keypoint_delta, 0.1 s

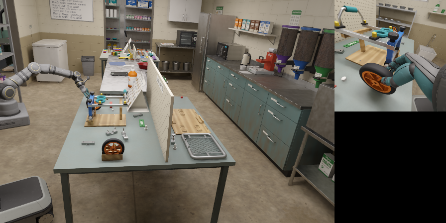R -582 698 1868, 57 82 10, 17 0 -99, 19, tips 13 23 105, 18 54 105, 4 54 105. Base. Camera 831, 3 38 92, 100 -8 0

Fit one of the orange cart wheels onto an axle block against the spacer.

R500505499502499487497499516t501518495i498489496m499493497 B500500500
